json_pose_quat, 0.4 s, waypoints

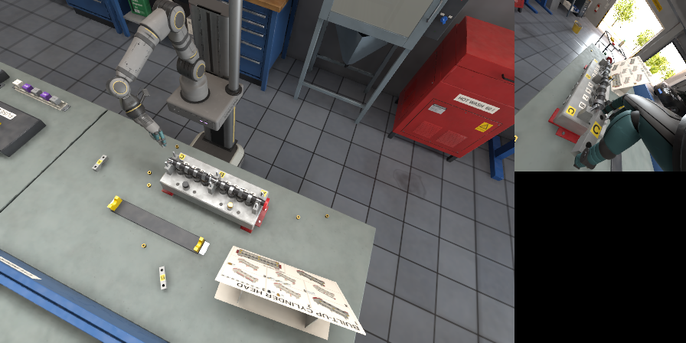R 446 84 196, 0 0 -100, 28 96 0, 50, tips 13 -4 105, 13 80 105, 6 37 53. Base. Camera 834 591 990, -47 -11 -87, -41 91 10
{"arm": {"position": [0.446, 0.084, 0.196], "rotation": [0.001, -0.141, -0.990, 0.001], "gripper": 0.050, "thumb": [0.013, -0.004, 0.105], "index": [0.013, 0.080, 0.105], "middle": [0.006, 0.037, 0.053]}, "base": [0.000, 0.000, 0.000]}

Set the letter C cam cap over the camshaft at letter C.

{"arm": {"position": [0.461, 0.114, 0.217], "rotation": [0.000, -0.373, -0.928, 0.000], "gripper": 0.035, "thumb": [0.013, 0.008, 0.106], "index": [0.014, 0.068, 0.107]}}
